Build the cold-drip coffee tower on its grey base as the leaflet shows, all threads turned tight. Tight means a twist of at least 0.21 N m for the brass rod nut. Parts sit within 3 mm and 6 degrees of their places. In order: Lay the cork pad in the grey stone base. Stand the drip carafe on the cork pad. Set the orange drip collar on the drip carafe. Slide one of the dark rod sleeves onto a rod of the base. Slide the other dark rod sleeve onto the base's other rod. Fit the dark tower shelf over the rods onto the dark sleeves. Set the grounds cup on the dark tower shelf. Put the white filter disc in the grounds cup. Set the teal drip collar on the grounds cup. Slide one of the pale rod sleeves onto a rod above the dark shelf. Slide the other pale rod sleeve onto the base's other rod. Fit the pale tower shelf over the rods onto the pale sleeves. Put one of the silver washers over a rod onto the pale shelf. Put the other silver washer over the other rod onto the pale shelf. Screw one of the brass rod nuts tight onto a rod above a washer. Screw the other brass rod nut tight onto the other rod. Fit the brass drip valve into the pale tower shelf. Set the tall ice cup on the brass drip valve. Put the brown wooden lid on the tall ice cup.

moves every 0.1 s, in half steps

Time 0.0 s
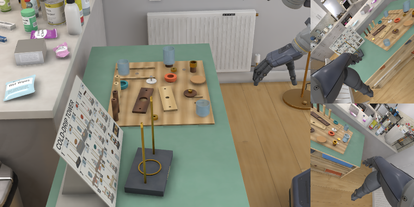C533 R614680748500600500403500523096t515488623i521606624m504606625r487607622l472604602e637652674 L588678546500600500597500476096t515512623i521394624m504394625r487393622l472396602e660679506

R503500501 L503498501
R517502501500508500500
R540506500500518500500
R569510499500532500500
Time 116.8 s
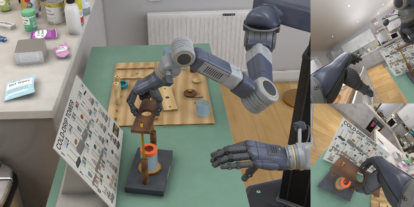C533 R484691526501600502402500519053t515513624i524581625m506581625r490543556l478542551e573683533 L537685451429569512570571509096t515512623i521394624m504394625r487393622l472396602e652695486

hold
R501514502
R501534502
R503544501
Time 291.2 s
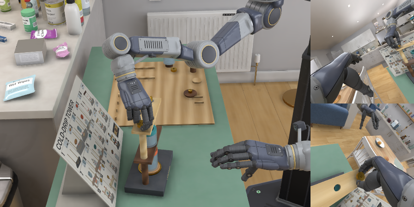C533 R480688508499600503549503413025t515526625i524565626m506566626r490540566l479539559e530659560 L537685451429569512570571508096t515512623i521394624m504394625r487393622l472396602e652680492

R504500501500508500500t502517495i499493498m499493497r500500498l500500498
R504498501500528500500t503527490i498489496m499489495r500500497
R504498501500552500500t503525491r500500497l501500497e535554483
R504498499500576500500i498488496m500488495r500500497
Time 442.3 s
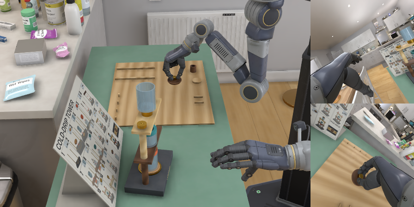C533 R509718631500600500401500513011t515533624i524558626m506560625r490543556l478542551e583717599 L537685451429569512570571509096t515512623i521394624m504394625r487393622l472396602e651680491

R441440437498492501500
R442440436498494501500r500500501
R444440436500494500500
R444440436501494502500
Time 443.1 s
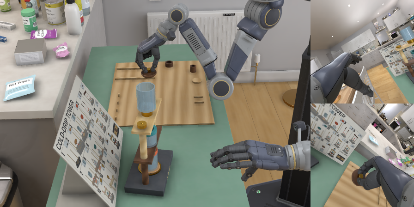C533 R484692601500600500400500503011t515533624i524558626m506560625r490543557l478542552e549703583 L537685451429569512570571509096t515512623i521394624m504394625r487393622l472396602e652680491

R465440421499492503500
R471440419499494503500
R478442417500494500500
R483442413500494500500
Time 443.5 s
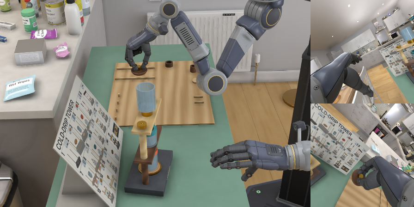C533 R476680582500600500400500497011t515533624i524558626m506560625r490543557l478542552e540693575 L537685451429569512570571508096t515512623i521394624m504394625r487393622l472396602e652680491

R494444412498494501500
R501446410499494503500
R509450409501494502500
R518452409500494500500
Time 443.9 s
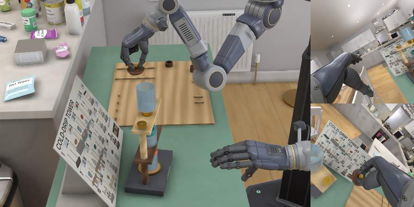C533 R476668562500600500400500493011t515533624i524558626m506560625r490543557l478542552e538684566 L537685451429569512570571508096t515512623i521394624m504394625r487393622l472396602e652680491

R521452407498494501500
R523452407498494501500
R526454408500492500500
R525458411500494500500
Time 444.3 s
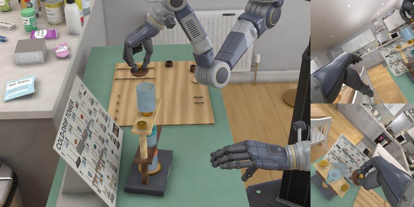C533 R480658541500600500401500488011t515533624i524558626m506560625r490543557l478542552e540674557 L537685451429569512570571509096t515512623i521394624m504394625r487393622l472396602e652680491

R521472420498494501500
R519490433498494501500
R512512458
R505528484
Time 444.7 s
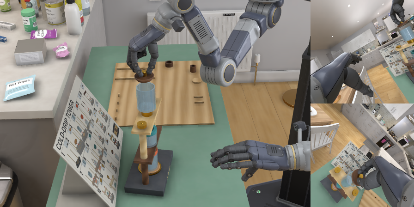C533 R483656527500600500401500484011t515533624i524558626m506560625r490543557l478542552e543671551 L538685451429569512570571509096t515512623i521394624m504394625r487393622l472396602e652680491

R502522499
R503506503
hold
hold
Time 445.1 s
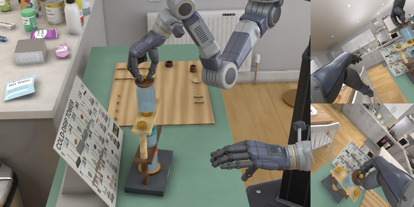C533 R484659526500600500401500484011t515533624i524558626m506560625r490543557l478542552e544673552 L537685451429569512570571508096t515512623i521394624m504394625r487393622l472396602e652680491

hold
hold
hold
hold
R503498501
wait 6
R504502501
R506506500
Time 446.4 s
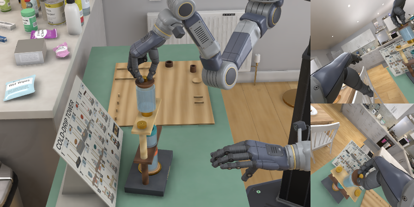C533 R484660526500600500401500484011t515533624i524558626m506560625r490543557l478542552e544673552 L537685451429569512570571509096t515512623i521394624m504394625r487393622l472396602e652680491

R506508500
R504508501
R503508501
R503508503
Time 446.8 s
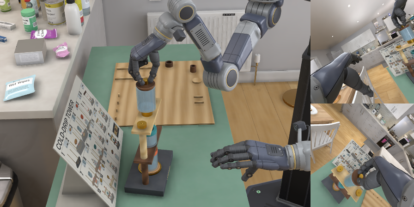C533 R484662526500600500401500484011t515533624i524558626m506560625r490543557l478542552e545675552 L538685451429569512570571509096t515512623i521394624m504394625r487393622l472396602e652680491

R503508503
R503506501
R503502501
hold
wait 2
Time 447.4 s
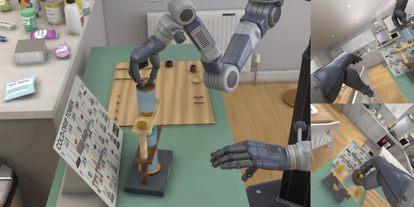C533 R484663526500600500401500484011t515533624i524558626m506560625r490543557l478542552e546677553 L537685451429569512570571509096t515512623i521394624m504394625r487393622l472396602e652680491

hold
Rt500503499i499497499m500498499
Rt500501500i500499500m500499500
Rt500499500i500502500m500502500
Rt500498500i500503500m500503500
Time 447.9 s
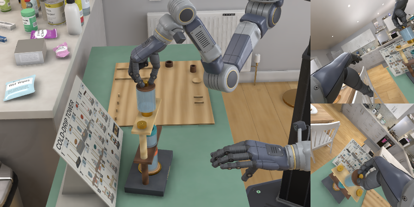C533 R484663526500600500401500484013t515532624i524559626m506561625r490543557l478542552e546677553 L537685451429569512570571509096t515512623i521394624m504394625r487393622l472396602e652680491

Rt500496500i500504500m500504500
Rt500492500i500510500m500508500r500500502l500500501
Rt500485500i500515500m500515500r500498503
Ri500515500r500497504l501497504
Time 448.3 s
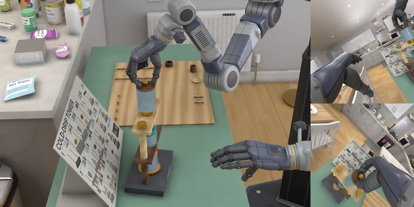C533 R484663526500600500401500484037t515521625i524572626m506573625r490541559l478541553e546677553 L538685451429569512570571509096t515512623i521394624m504394625r487393622l472396602e652680491

Rr500498504l501499503
Rr500498503l501499505
Rr500500502
Rr500500502l501499503
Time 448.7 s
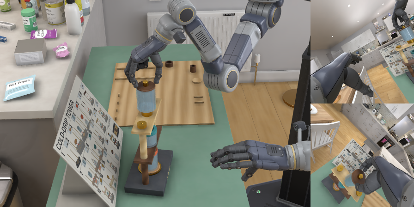C533 R484663526500600500401500484048t515516624i524578626m506578625r490539563l479540558e546677553 L538685451429569512570571509096t515512623i521394624m504394625r487393622l472396602e652680491

R503490501l500500502
R503472501r500500502l500500501
R505456509l500500501
R510446518r500501501e496458480
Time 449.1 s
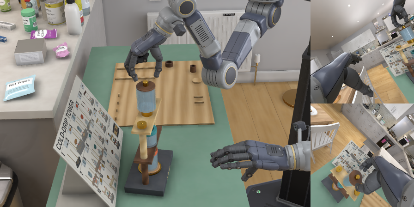C533 R484657527500600500401500485048t515515624i524578626m506578625r490539565l479539559e544673552 L537685451429569512570571509096t515512623i521394624m504394625r487393622l472396602e652680491

R522450537r500501501e511466474
R537468564e537480463
R543484583e554484458
R544492587e555480460
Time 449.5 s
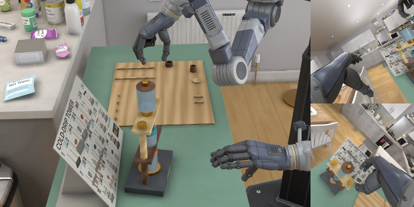C533 R492651541500600499401499484048t515515624i524578626m506578625r490540566l479539560e551667544 L538685451429569512570571508096t515512623i521394624m504394625r487393622l472396602e652680491

R538494576e542476468
R530496556e527480479
R517496535e513488490
R507498515
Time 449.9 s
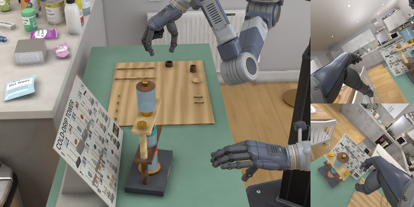C533 R497650552500600499401500484048t515515624i524578626m506578625r490540566l479539560e557663539 L538685451429569512570571509096t515512623i521394624m504394625r487393622l472396602e652680491

hold
R503498501502500499500
hold
hold
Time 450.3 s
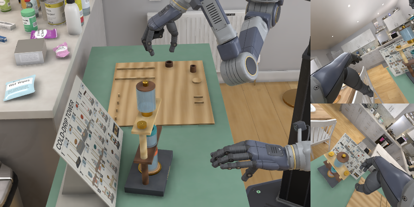C533 R497650552500600500401500484048t515515624i524578626m506578625r490540566l479539560e557663539 L538685451429569512570571509096t515512623i521394624m504394625r487393622l472396602e652680492

hold
hold
hold
hold
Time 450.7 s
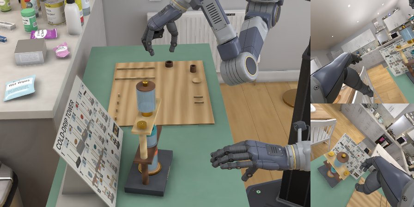C533 R497650552500600500401500484048t515515624i524578626m506578625r490540566l479539560e557663539 L538685451429569512570571509096t515512623i521394624m504394625r487393622l472396602e652680492

hold
hold
hold
hold
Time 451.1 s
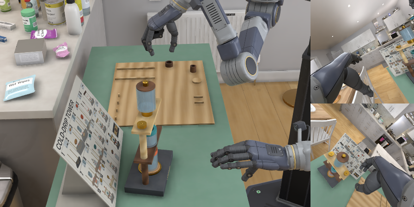C533 R497650552500600500401500484048t515515624i524578626m506578625r490540566l479539560e557663539 L538685451429569512570571509096t515512623i521394624m504394625r487393622l472396602e652680492

done
